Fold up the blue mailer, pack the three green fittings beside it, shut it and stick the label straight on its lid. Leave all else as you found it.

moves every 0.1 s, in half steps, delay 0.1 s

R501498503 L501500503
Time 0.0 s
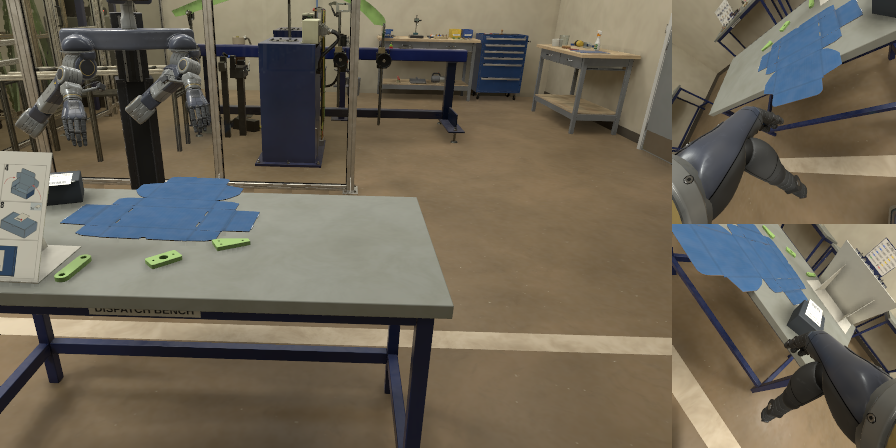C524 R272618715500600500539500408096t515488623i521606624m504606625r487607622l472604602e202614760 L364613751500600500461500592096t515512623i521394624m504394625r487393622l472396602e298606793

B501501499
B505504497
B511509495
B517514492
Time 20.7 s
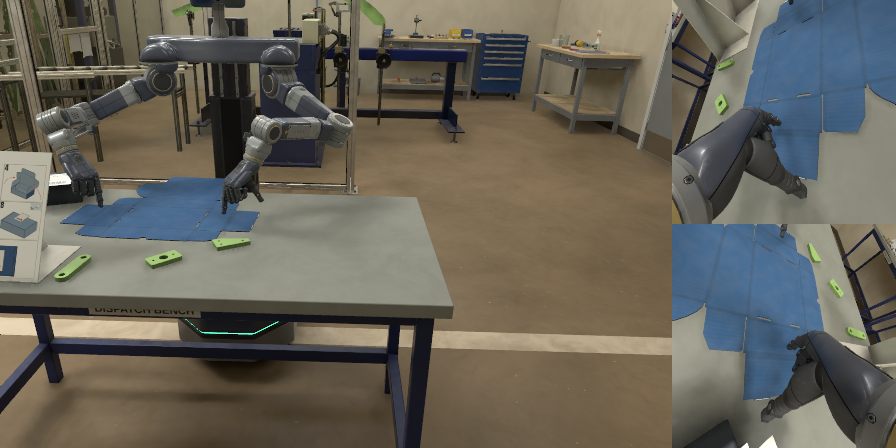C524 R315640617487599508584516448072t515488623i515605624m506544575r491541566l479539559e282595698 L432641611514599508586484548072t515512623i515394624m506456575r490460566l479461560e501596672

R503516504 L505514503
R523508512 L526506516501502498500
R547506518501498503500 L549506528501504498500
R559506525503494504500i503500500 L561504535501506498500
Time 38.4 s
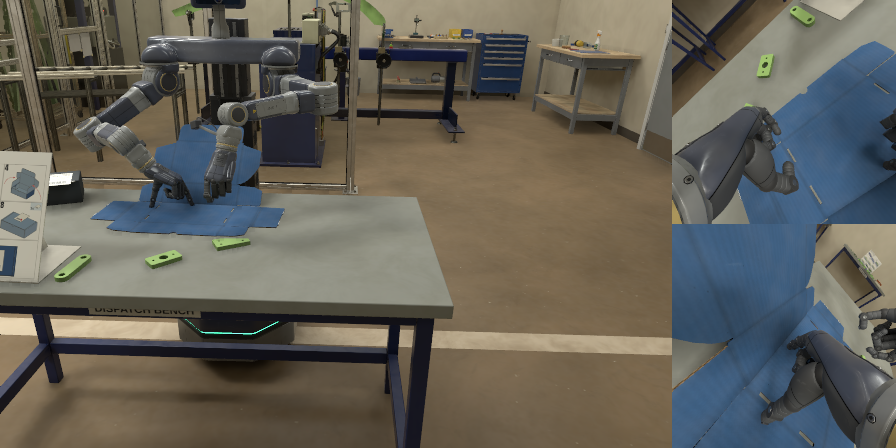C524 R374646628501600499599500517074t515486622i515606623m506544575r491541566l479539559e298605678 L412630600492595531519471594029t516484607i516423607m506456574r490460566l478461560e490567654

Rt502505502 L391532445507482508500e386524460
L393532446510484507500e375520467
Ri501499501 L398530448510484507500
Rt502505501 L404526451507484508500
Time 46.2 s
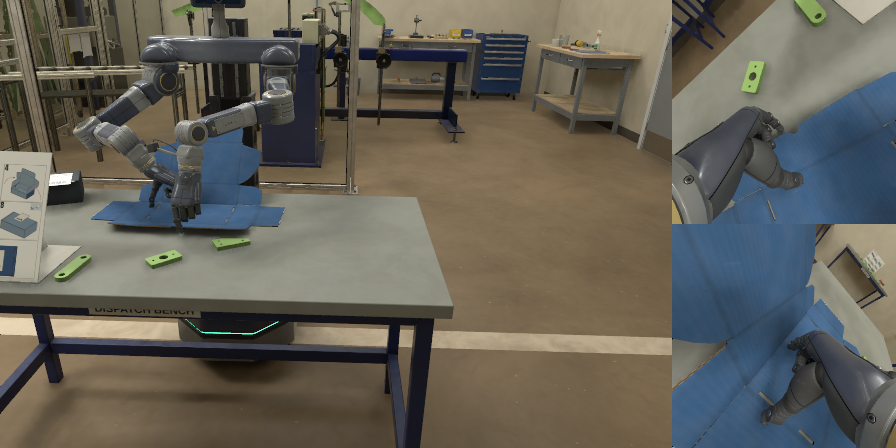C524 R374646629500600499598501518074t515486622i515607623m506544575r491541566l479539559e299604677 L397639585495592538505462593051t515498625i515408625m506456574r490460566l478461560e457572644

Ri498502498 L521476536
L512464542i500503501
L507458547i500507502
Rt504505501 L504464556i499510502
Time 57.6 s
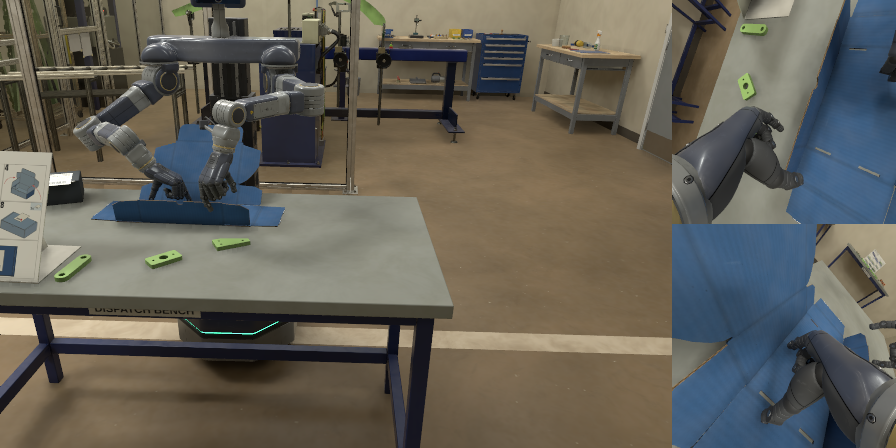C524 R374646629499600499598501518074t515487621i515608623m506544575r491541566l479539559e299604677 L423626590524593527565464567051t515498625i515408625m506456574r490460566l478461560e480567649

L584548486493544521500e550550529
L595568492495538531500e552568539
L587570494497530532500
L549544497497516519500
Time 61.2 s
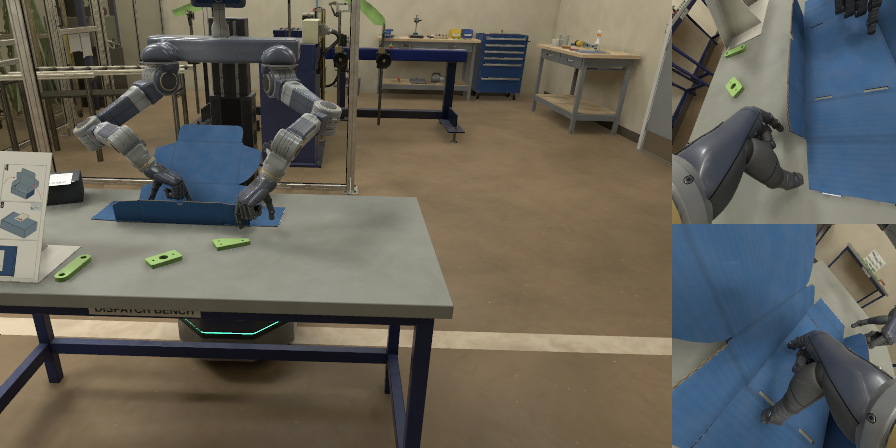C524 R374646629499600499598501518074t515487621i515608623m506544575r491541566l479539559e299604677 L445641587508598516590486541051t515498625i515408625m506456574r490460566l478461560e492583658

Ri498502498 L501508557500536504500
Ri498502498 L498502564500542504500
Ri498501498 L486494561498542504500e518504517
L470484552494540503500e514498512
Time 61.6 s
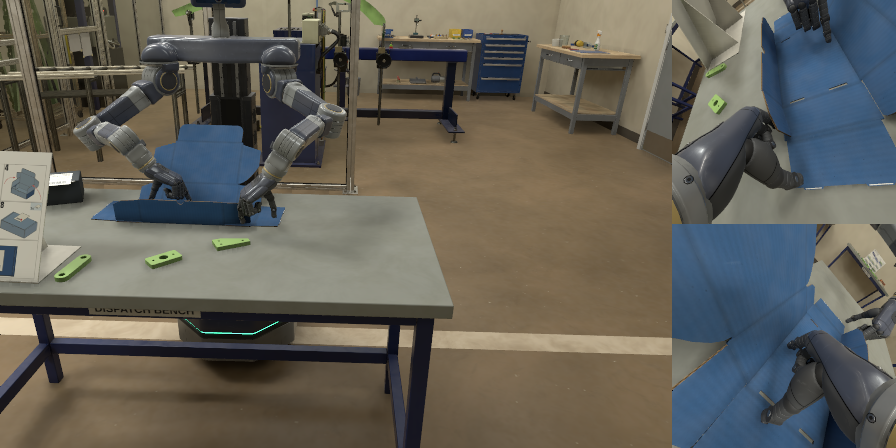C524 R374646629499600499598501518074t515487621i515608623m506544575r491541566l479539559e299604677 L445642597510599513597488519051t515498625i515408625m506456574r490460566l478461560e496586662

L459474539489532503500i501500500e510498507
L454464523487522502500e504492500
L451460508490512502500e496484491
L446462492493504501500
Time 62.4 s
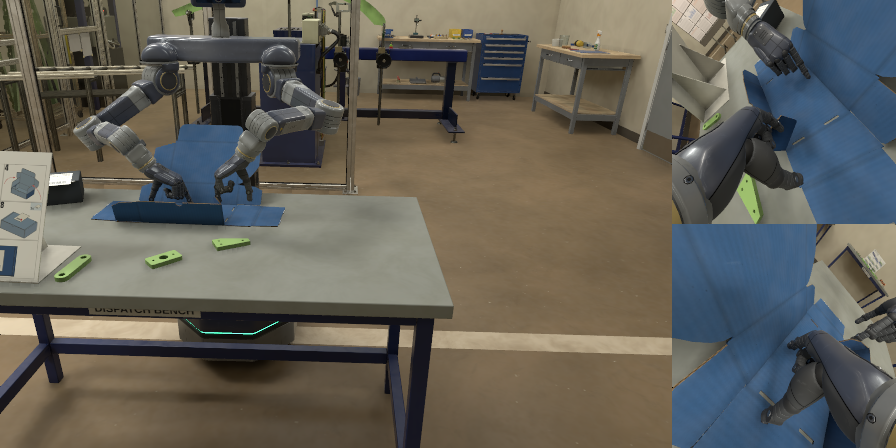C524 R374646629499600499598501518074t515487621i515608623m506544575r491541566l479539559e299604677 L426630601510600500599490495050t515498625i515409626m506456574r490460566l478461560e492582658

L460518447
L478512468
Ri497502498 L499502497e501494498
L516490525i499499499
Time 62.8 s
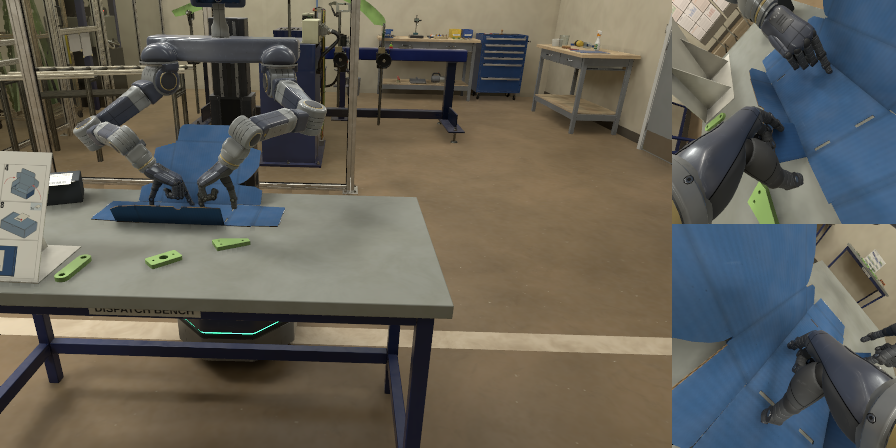C524 R374646629499600499598501518074t515487622i515608623m506544575r491541566l479539559e299604677 L418633592509600500599491495051t515498625i516408626m506456574r490460566l478461560e480582651

L530484538
L539486537
L548490530
L552498521i500501501
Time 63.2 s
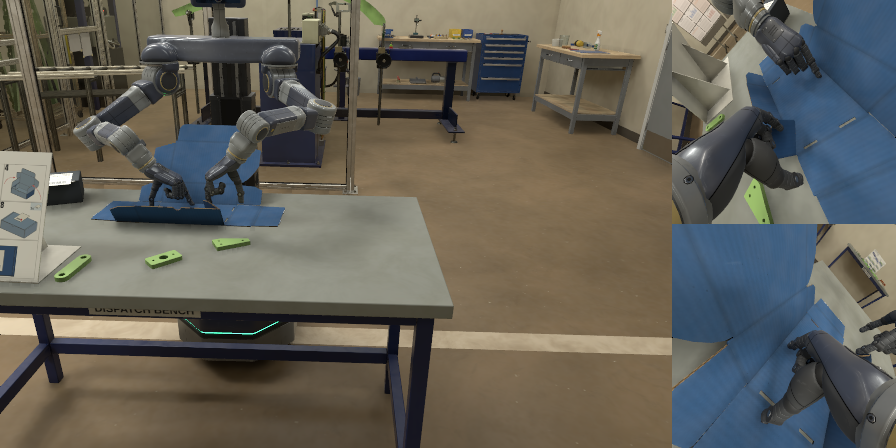C524 R374646629499600499598501518074t515487621i515608623m506544575r491541566l479539559e299604677 L423630599509600499599491495051t515498625i515408625m506456574r490460566l478461560e489581655

R488522496503506499500i498502498 L552508512e534502525
R465498486501510498500 L549520506506500501500
R433480473502516496500i498501499 L548526512507500499500
R402478462500522496500t501500501 L550524533503500499500
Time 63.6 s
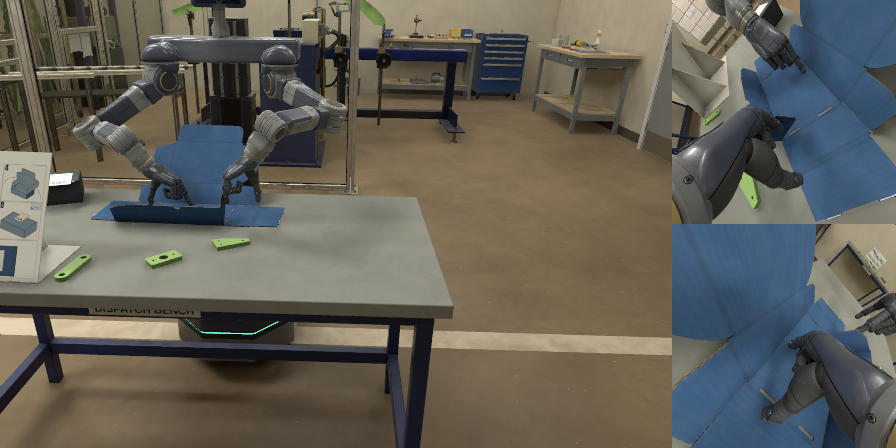C524 R371646627498600499599502516071t517491622i514609622m506544575r491541566l479539559e298603678 L435632602509600501599491495051t515498625i515408626m506456574r490460566l478461560e496583661

R390484460499524497500t498497501i502500500e469484529 L558516558494500499500
R389492462500524500500t497497500i502500500e474480520 L563510577488500501500e569520584
R409498467500518500500 L566508585486500501500e567520599
R449512480499510502500 L566508585484500501500e559524611
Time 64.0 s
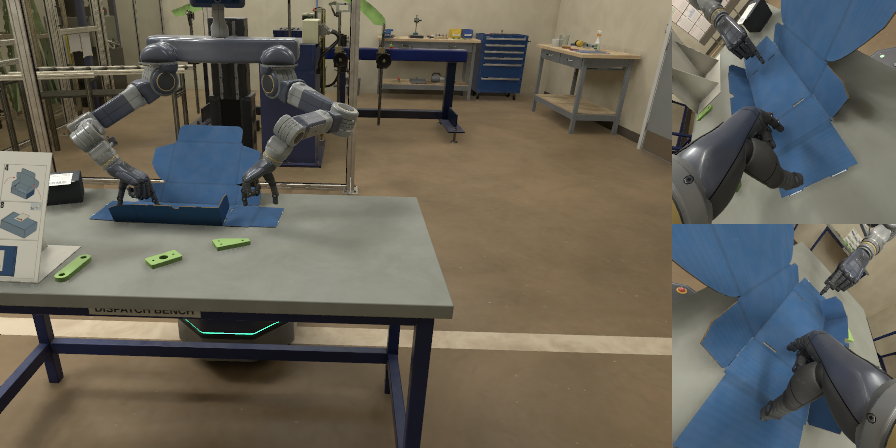C524 R349642618500600500600500499070t517489623i515603624m506544575r491541566l479539559e291601684 L447636612509600497599491495051t515498625i515409626m506456574r490460566l478461560e508587674

R483522493i500503499 L559508586486500501500e546528615
R500526500 L546508592488502505500e533528617
R501522503500500500500 L529506599492502507500e520528617
R501516503i500503499 L515504603494502508500e508528617
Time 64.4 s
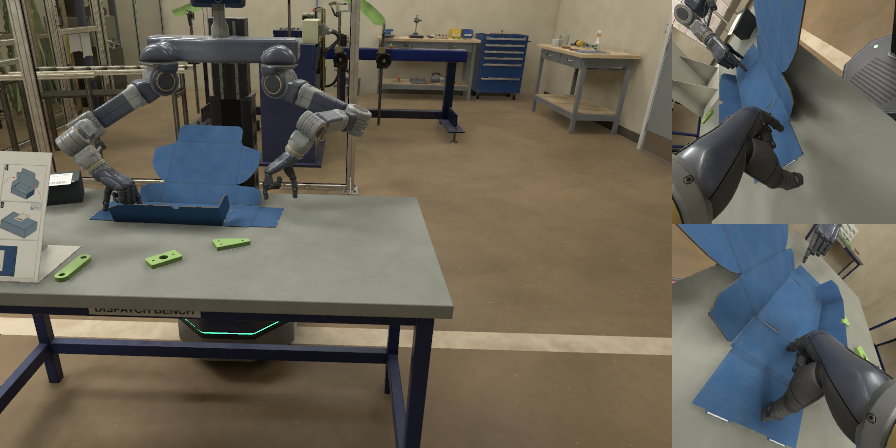C524 R342646616500600500600500495071t516488623i515603625m506544575r491541566l479539559e291601685 L459637631507599486600492496051t515498625i515409626m506456574r490460566l478461560e518593700

Ri501504499 L508506588497502510500e497524600
L501504546
Ri501504499 L499502511
Ri501504498
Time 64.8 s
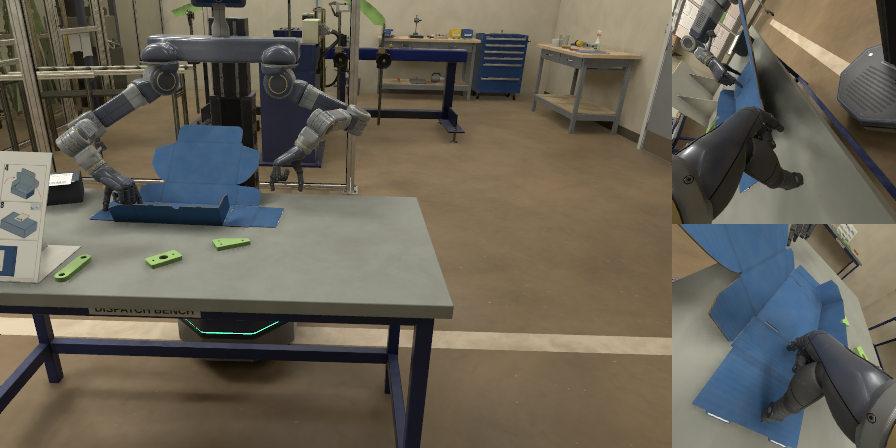C524 R342646616501600499600499495071t515487622i515604624m506544575r491541566l479539559e291601685 L461638648501598482600498495051t515498625i515409626m506456574r490460566l478461560e519598720

Ri501505498
hold
hold
Rt500502500i501506498
Rt499502500i500507498
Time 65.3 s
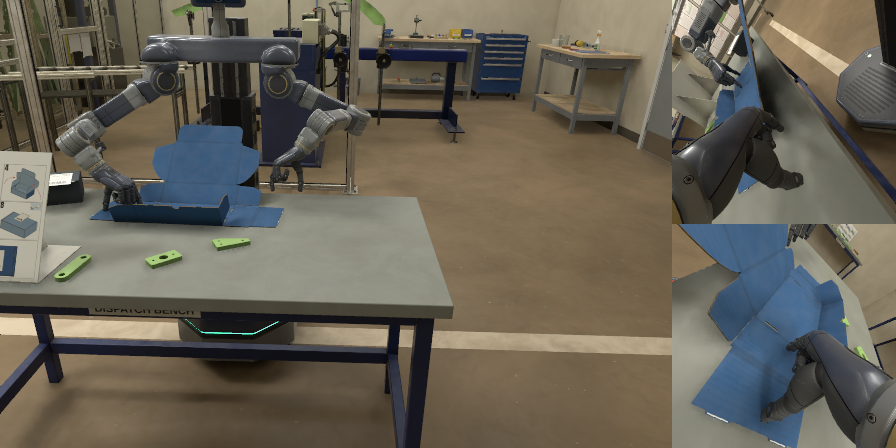C524 R342646615501600499600499495071t516487622i515603624m506544575r491541566l479539559e291601685 L461638648501598483600498495051t515498625i515409626m506456574r490460566l478461560e519598720

Rt499504500
R501516503t499505501i500506498
hold
hold
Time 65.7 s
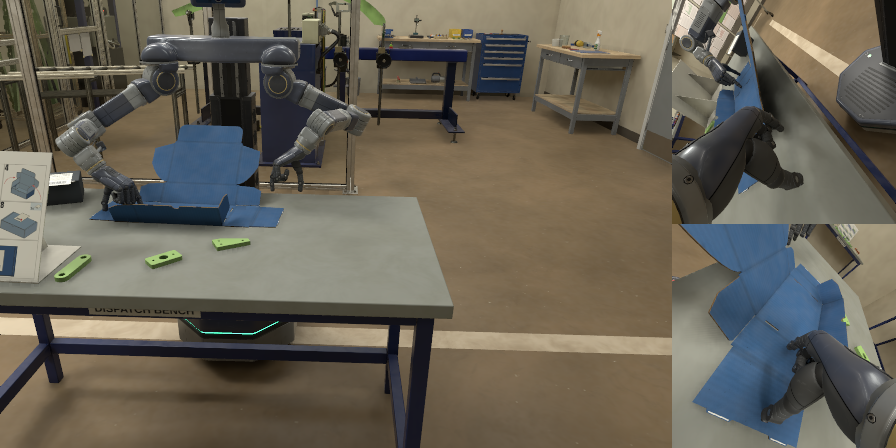C524 R342646615500600500600500495072t515488622i515606624m506544575r491541566l479539559e291601685 L461638648501598483600498495051t515498625i515409626m506456574r490460566l478461560e519598720

L464498499
L433498494500502500500
L435496473503502495500
L457496452505500491500
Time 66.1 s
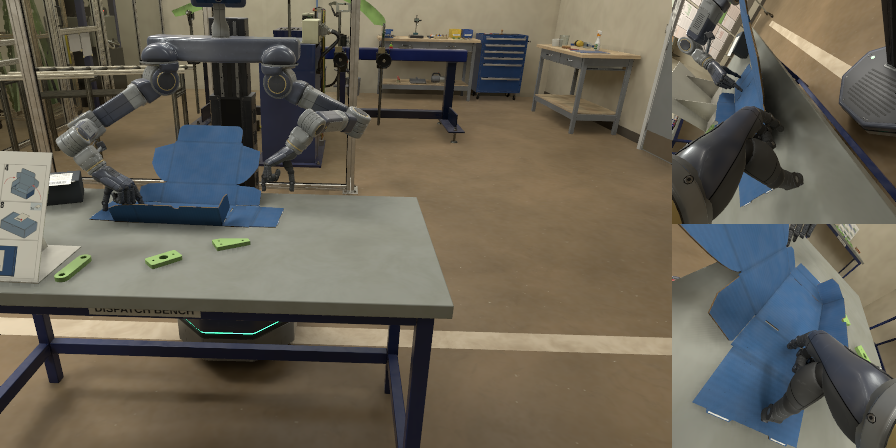C524 R342646616499600500600501494072t515488622i515607623m506544575r491541566l479539559e291601685 L453638647502599483600497494051t515498625i515409626m506456574r490460566l478461560e518599715

L474492439506498489500e495472407
Ri501502499 L484488433506498492500e491468411
L483484430e483476421
Ri501499501 L477482433503500499500e477482429
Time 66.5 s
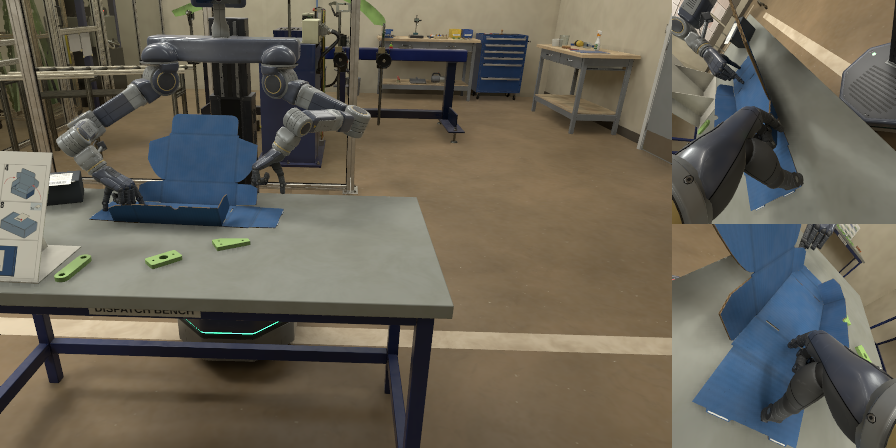C524 R342646615499600500600501494074t516488622i515609622m506544575r491541566l479539559e291601685 L448636633508599488599491494051t515498625i515409626m506456574r490460566l478461560e517593695

L463482446505500498500i499498499e472480429
Ri501498501 L453480461510500498500e468478429
Rt498505501i501498501 L444476486512498499500e470480441
Ri501497501 L441476509512498499500e477484458
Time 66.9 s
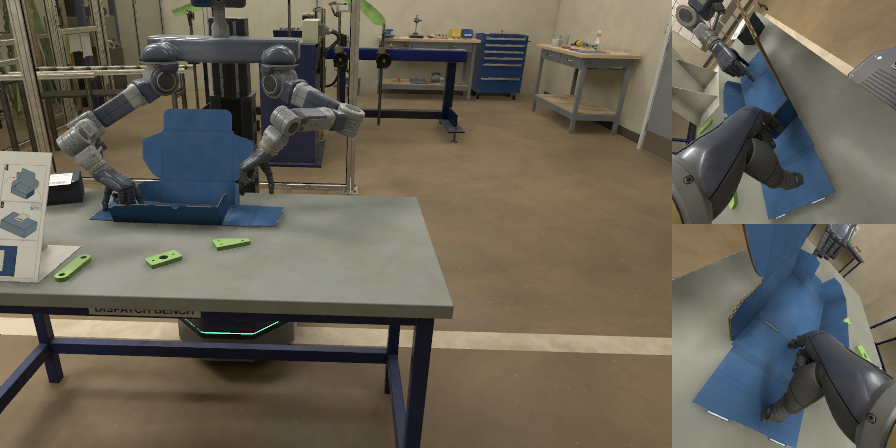C524 R342646615499600500600501494073t516488622i515609622m506544575r491541566l479539559e291601685 L439632623509599494599491494051t515498625i515409625m506456574r490460566l478461560e511589679

L440480532509500500500e483492473
Ri501496501 L444490545e490500488
L447510558e496510500
Rt498505501i501494502 L451524562
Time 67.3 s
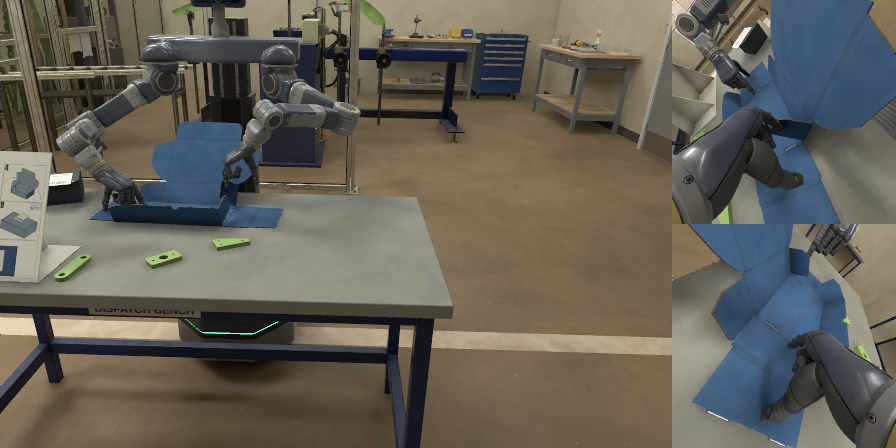C524 R342646615499600500600501494073t516488622i515608622m506544575r491541566l479539559e291601685 L427629630509600499599491493051t515498625i515409625m506456574r490460566l478461560e507587673

Ri501492503 L470518543
Ri501490503 L493504514
Ri501489504 L515490490
Rt497506501i501487504 L530480477i501499500
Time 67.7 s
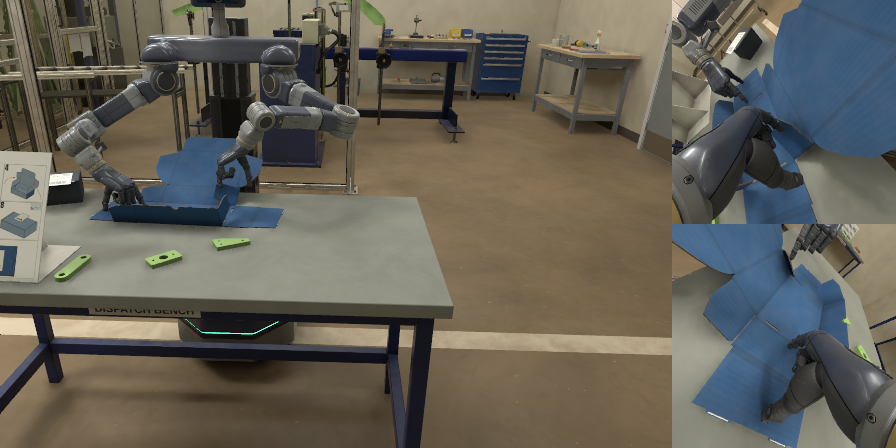C524 R342646615499600500600501494073t515487622i515607623m506544575r491541566l479539559e291601685 L422631637509600499599491493051t515498625i514408625m506456574r490460566l478461560e507589674

Ri501486504 L541480479
Ri501486504 L544484480
Ri502485504 L548492487498500499500e518492521
L549500492496500500500i500501500e523496530
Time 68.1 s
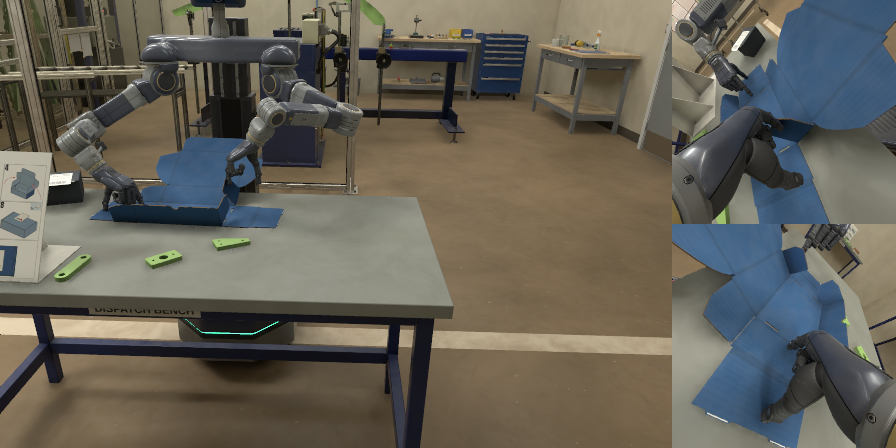C524 R342646615500600500600500494073t515487622i515605624m506544575r491541566l479539559e291601685 L431627633509600499599491493051t515498625i515408625m506456574r490460566l478461560e509588676

L548508498491500500500e524506540
L545514501488500501500e519512542
L529510502
L508502502498500499500
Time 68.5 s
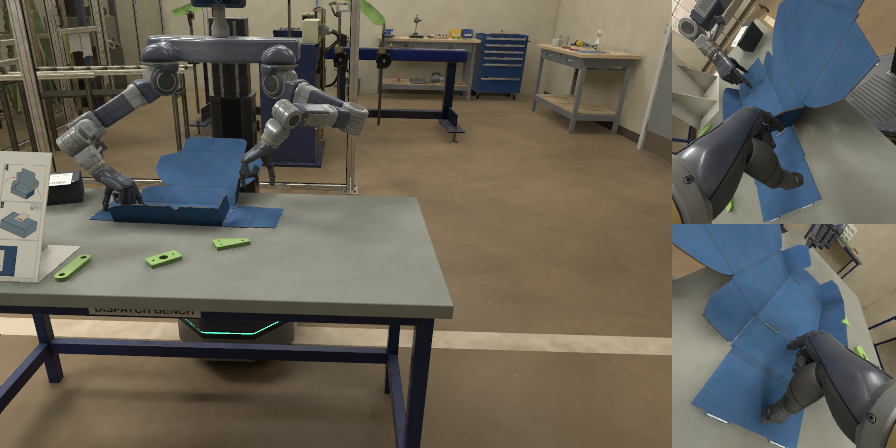C524 R342646615500600500600500494072t515487622i515605624m506544575r491541566l479539559e291601685 L442629632508599493599491494051t515498625i515408625m506456574r490460566l478461560e514589685

hold
hold
hold
hold
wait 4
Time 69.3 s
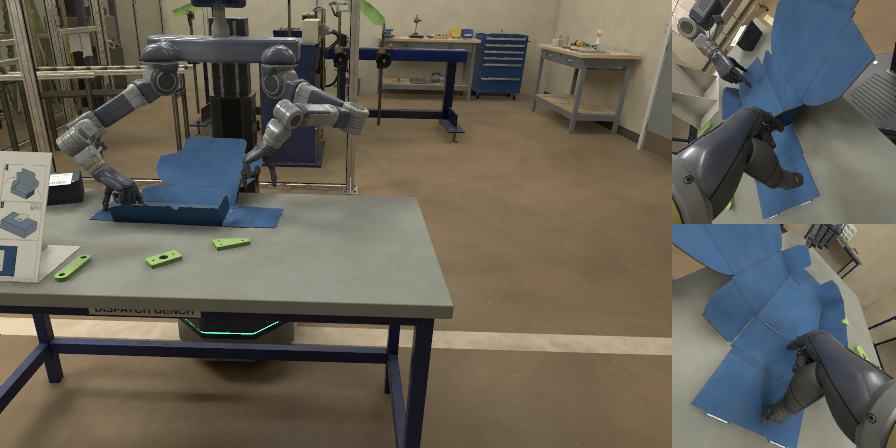C524 R342646615500600500600500494072t515487622i515605624m506544575r491541566l479539559e291601685 L442629632509599492599491494051t515498625i515408625m506456574r490460566l478461560e515589686

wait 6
L495496493500502500500i500501500
L473484456507508504500t500496497i500509489
L448470418516516508500t500491491i500513482
Rt498506501 L432464407519518510500t501487483i501510484e419468384
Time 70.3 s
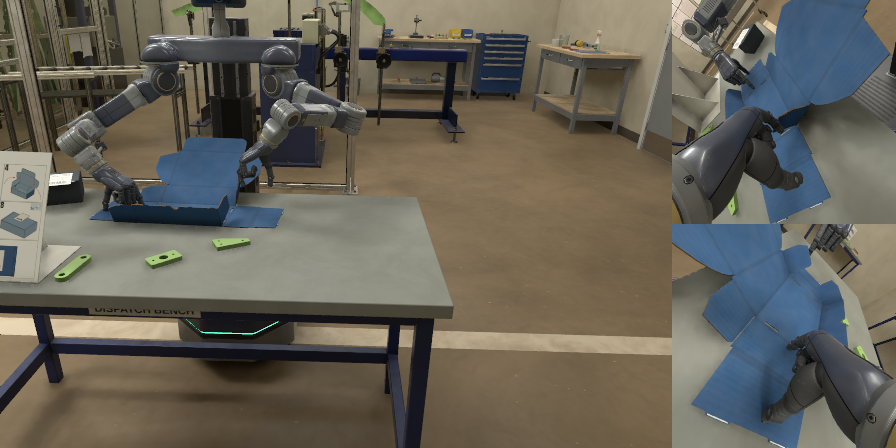C524 R342646615500600499600500494072t515487622i515604624m506544575r491541566l479539559e291601685 L438627626506600496599493490044t515495623i515416619m506456574r490460566l478461560e512588681

L421468418516516508500i500502492e410466396
L406482450511510506500t500497492i501503499e417478422
L392498481505504503500t499497497e425494445
L389512500t499499500i500502500e434500458
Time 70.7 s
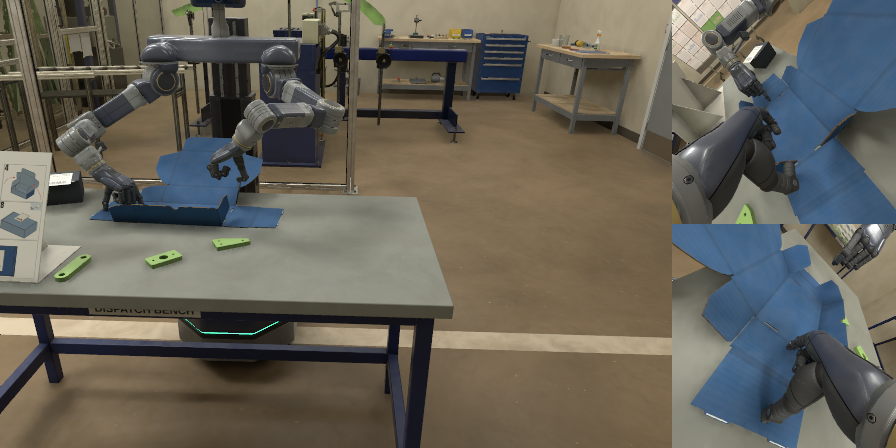C524 R342646615500600500600500494072t515487622i516605624m506544575r491541566l479539559e291601685 L420622612500600507598501479030t516484608i516423608m506456574r490460566l478461560e494582659

Ri501487503 L394524507t500494498i500506498m500500498r500500498l501500498
L422552506t501499499i500501499m500501500r500499500l501500500
L451580503i500499500m500500501r500500501
Rt497505501i501487503 L478600502t500501500m500500501r500500501l500500501e480546508
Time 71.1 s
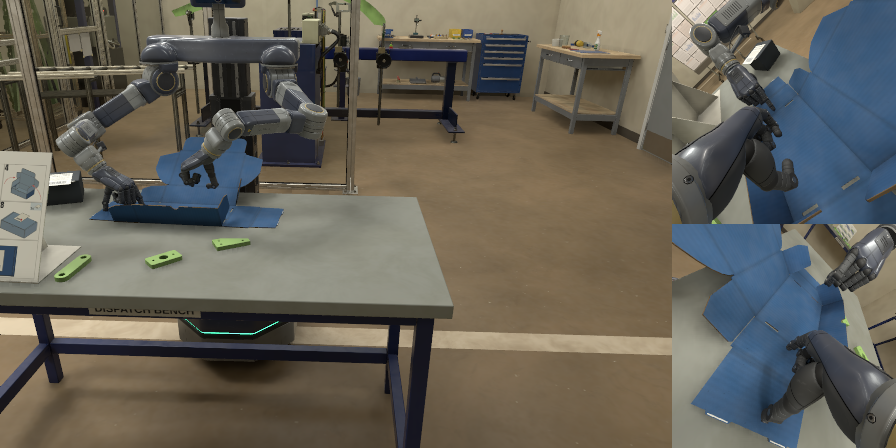C524 R342646615500600500600500494072t515487622i515604624m506544575r491541566l479539559e291601685 L400630612501600507598501479024t516481606i517427607m506457574r490460565l479461559e481584652

L495602502e487544511
L502576501e491532509
L500546500
Rt497506501 L499532502
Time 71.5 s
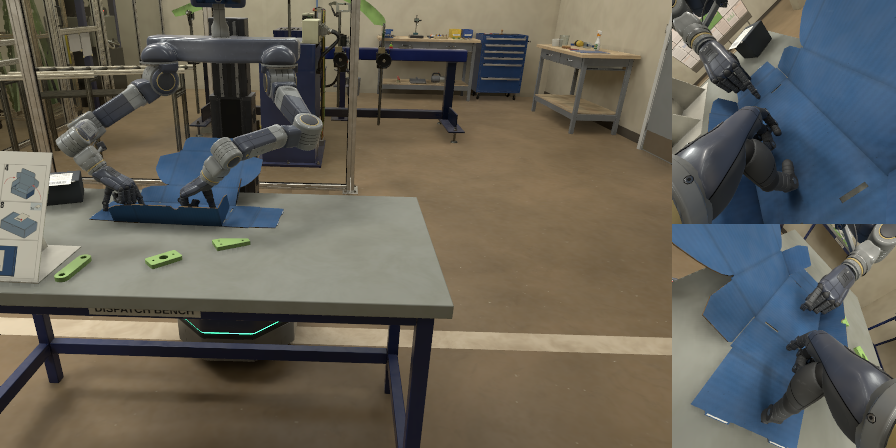C524 R342646615501600500600499494072t515487622i515604624m506544575r491541566l479539559e291601685 L398649613501600507598501479026t516481606i516425607m506456574r490460566l479461560e477593654

R498512504 L500528500
R499492502 L499530502500502500500
R498472499t499505501 Lt500501501i500500501
R499472497t501499501i500496501
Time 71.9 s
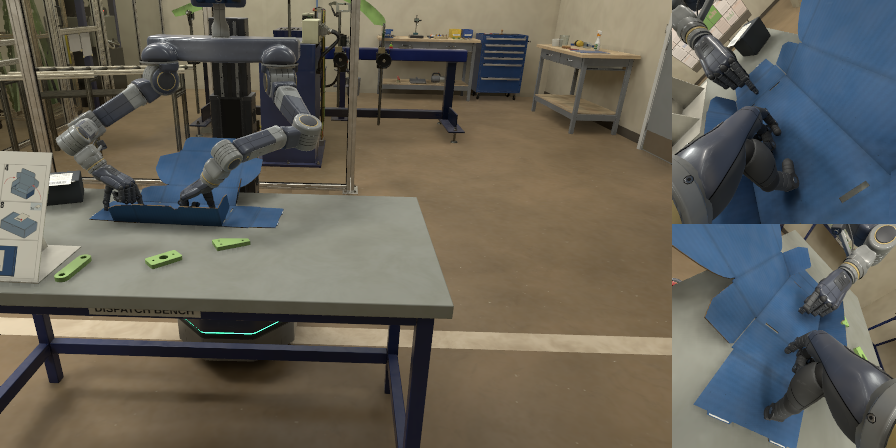C524 R342644616500600500600500494062t512492623i516594627m506544575r491541566l479539559e291601685 L398650612501600506598500479025t517481606i517425607m506456574r490460566l479461560e477594654

Rt502496500i499510498 L500530504t498502501
Rt502496500i499513497
Li499499502
R500500500t501499500
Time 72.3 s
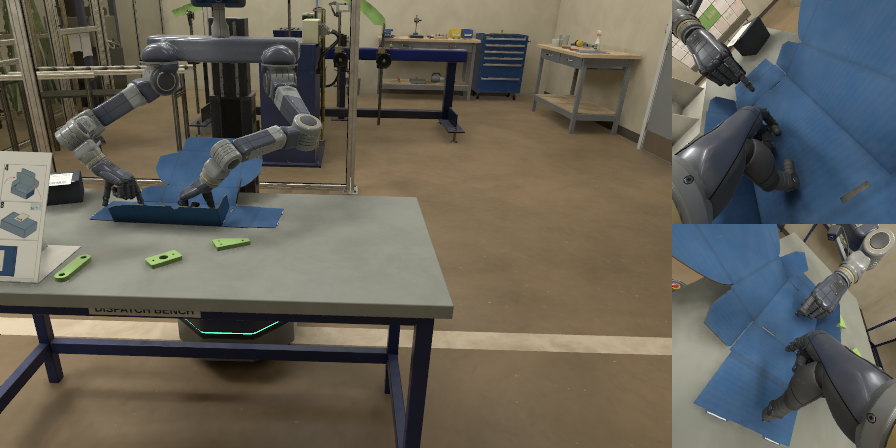C524 R342641616500600500600500495070t514488623i515603625m506544575r491541566l479539559e290600685 L398650612501600505598500479025t517481606i517426607m506456574r490460566l479461560e476594654

Ri500502499 Lt497502501
R485496519496500503500t501508501i500492501 Li499498502
R458490554492502507500t501512501
R437484580485504510500t500508501i500491501e459510603 Lt497502502
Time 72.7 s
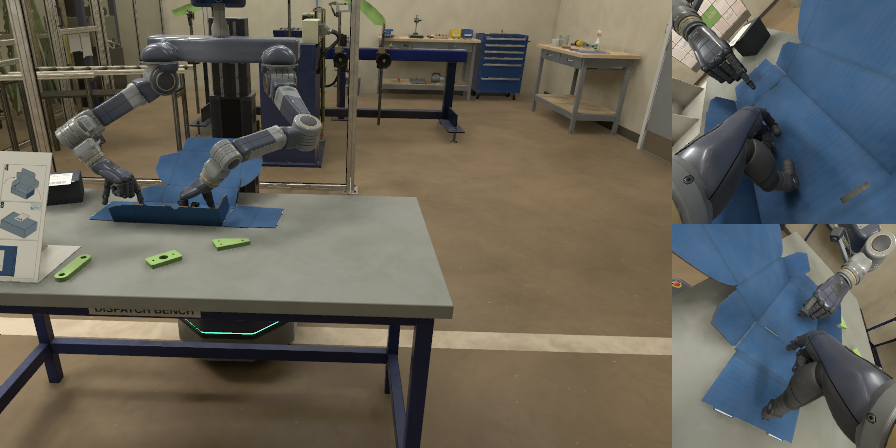C524 R340641619499600498600501495064t515493624i515600625m506544575r491541566l479539559e289600686 L398650612501600506598500479025t517481606i516426607m506456574r490460566l479461560e476594654

R433482589485502510500t500506500i500494500e464508615 Li499497503
R446488594487502507500t500504501i500494501r499500499e480514614 Lt497502502
R469498597490500502500t500513501i500488501m500500497r499500497l500500498e497524616 Lt496502502
R488504604493500496500t500501500i500499500m500500499r500499500l500500501e516532619
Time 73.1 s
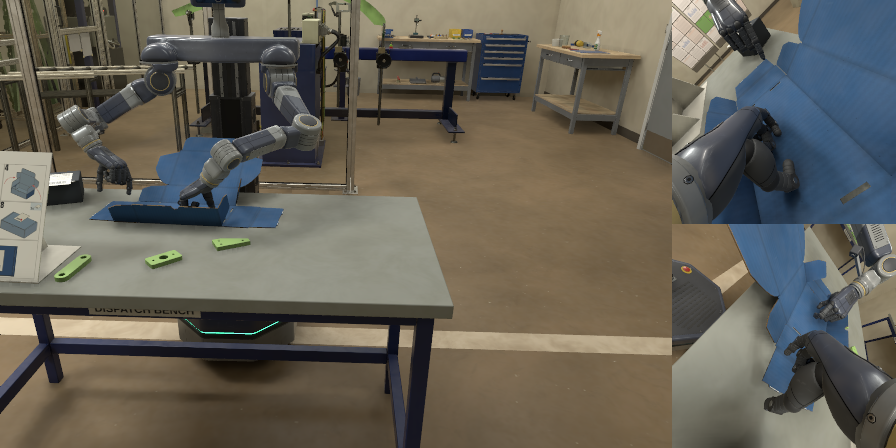C524 R327638638492599487599507492051t515501625i515591626m506544574r490541566l479539559e282603710 L398650612501600506598500479025t517481606i516426607m506456574r490460566l479461560e477594654

R499508608495498493500i500503499m500500501r500500501l500500501e532534623 Li499496503
R505508584497498494500e534526595
R506504540500498496500m500500501
Lt495502502i498495503
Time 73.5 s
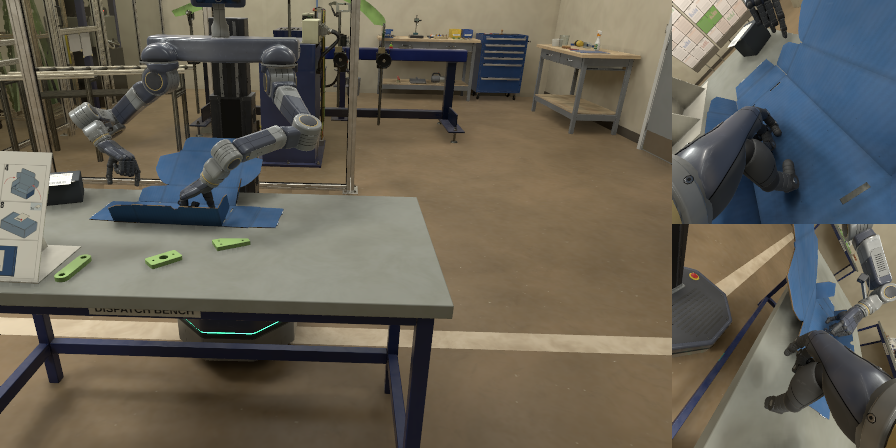C524 R327639658496598482600502492051t516502625i515592625m506544575r490540566l479539560e288610735 L398649612500600505598501480025t517481606i516426607m506456574r490460566l479461560e477594654

hold
hold
Li498494503
R499502497
R497502496
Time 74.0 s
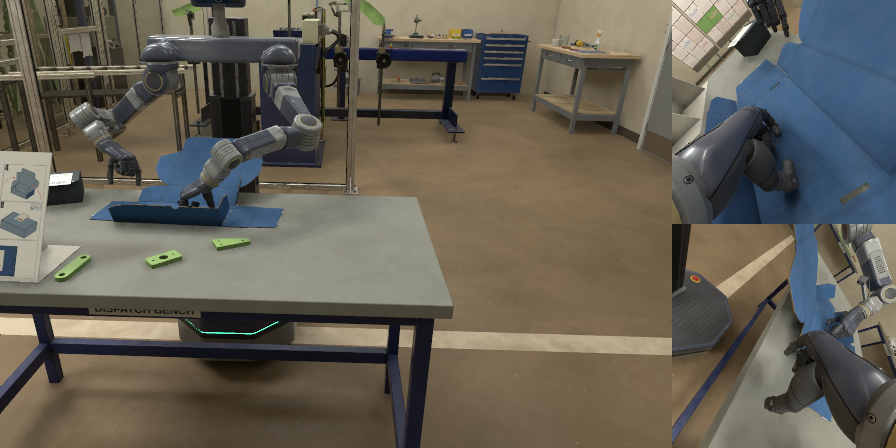C524 R327639658497598483600502493051t516502625i515592625m506544575r490540566l479539560e288610736 L398649612500600506598501480025t517481606i516426607m506456574r490460566l479461560e477594654

Li498493503
hold
hold
R535502494 Lt494502502i498493503
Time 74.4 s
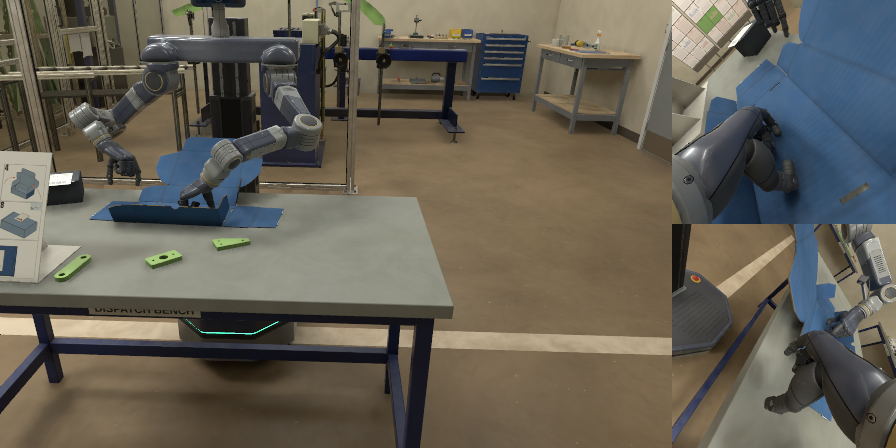C524 R327639658497598483600502493051t516502625i515592625m506544575r490540566l479539560e288610736 L398649612500600506598501480025t517481606i516426607m506456574r490460566l479461560e477594654

R567502485 Li498492503
R559498466503502504500
R532494444507502508500
R511490429507502508500e474470405
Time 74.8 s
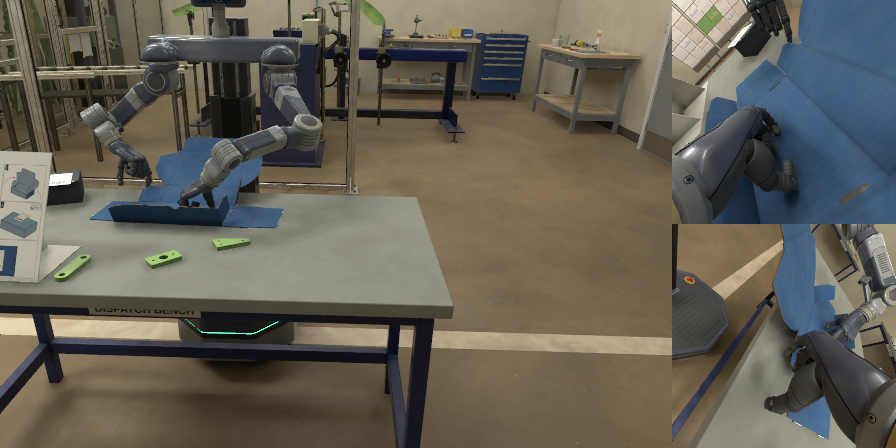C524 R337638653495599484600504492051t516502625i516592625m506544575r490540566l479539560e288611729 L398649612500600506598501480026t516481606i516425607m506456574r490460566l479461560e477594654

R503486422505502507500i499501500e479466407
R504484420504502505500e490470413
R510484426504502502500e497472419
R523484435507502499500i499501500
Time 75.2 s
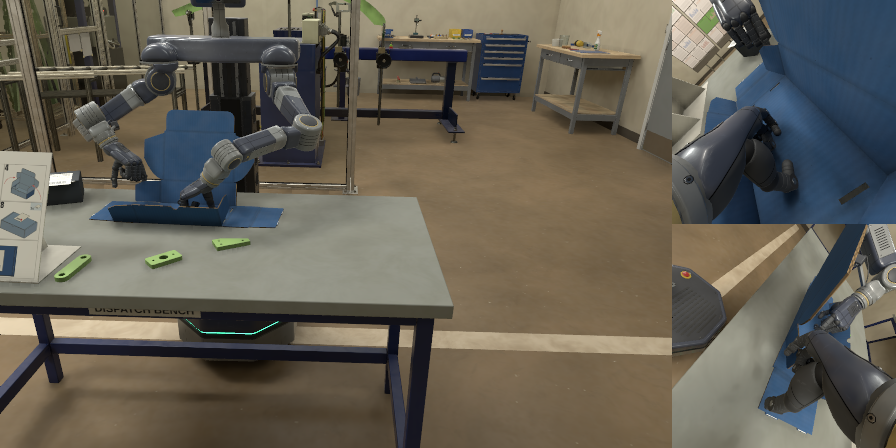C524 R338635638490599489599509492051t515502625i516591625m506544575r490540566l479539560e284605708 L398649612500600506598501480026t516481606i516425607m506456574r490460566l479461560e477594654

R536482445510500498500
R551478468512500499500 Lt496502503
R562476494512500499500i499501500
R565480519510500498500
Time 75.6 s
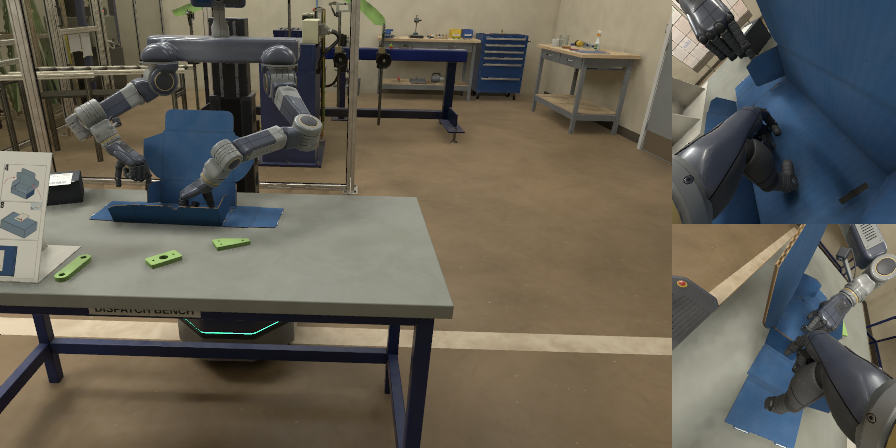C524 R347631629491600497599509492051t515502625i515591625m506544575r490540566l479539560e286599692 L398649612500600506598501480026t516481606i516425607m506456574r490460566l479461560e477594654

R563490536e507500488
R561510551e504512505
R557524555e507522513
R536520535
